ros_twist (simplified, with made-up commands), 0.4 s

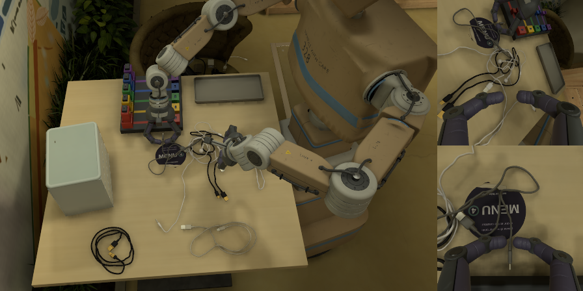R 580 -68 1, 12 39 -91, 95 -30 -1, 8, tips 0 -13 130, 0 12 130. L 429 91 132, 1 -64 -77, -53 -65 54, 17, tips 0 17 130, 0 -16 130. Base. Camera 685 730 1124, -20 -53 -82, -94 34 1

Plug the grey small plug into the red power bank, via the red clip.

right_twist: {linear: {x: 0.001, y: -0.001, z: -0.005}, angular: {x: 0.00, y: 0.00, z: 0.00}}
right_gripper: {position: 0.000}
right_thumb: {thumb_x: 0.000, thumb_y: 0.013, thumb_z: -0.003}
right_index: {index_x: 0.000, index_y: -0.014, index_z: -0.001}
left_twist: {linear: {x: -0.001, y: 0.000, z: 0.000}, angular: {x: 0.00, y: 0.00, z: 0.00}}
left_gripper: {position: 0.017}
left_thumb: {thumb_x: 0.000, thumb_y: 0.000, thumb_z: 0.000}
left_index: {index_x: 0.000, index_y: 0.000, index_z: 0.000}
cmd_vel: {linear: {x: 0.000, y: 0.000}, angular: {z: 0.000}}
